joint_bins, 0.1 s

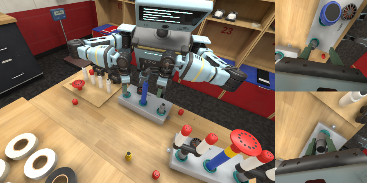R joints 125 45 -87 132 -86 93 -29, 382 -163 135, 0 0 -100, -89 -45 0, 32. L joints 129 24 -80 116 100 -99 -4, 411 59 197, 0 0 -100, -99 11 0, 57. Torso joints 305. Base. Camera 965 24 705, -71 -12 -70, -23 97 7

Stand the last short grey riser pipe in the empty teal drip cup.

132 128 124 130 129 125 131 61 130 127 129 127 130 127 128 132 124 128 128 128
